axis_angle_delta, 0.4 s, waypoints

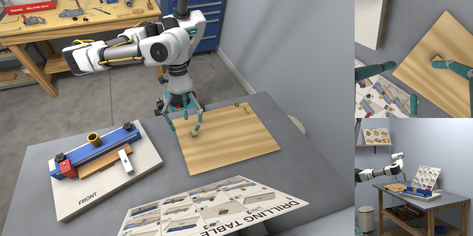R 624 -214 127, 35 -1 -94, -6 100 -3, 82, tips 0 -47 200, 41 23 200, -41 24 200. Base. Camera 963 -365 654, -57 20 -79, 36 93 -2

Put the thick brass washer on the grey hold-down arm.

position: -3.6 12.4 0.0; rotation: 0.05 0.07 1.00 13.5; gripper: 4.3; thumb: 0.0 2.0 -3.2; index: -1.8 -1.0 -3.2; middle: 1.8 -1.0 -3.3
base: 0.0 0.0 0.0
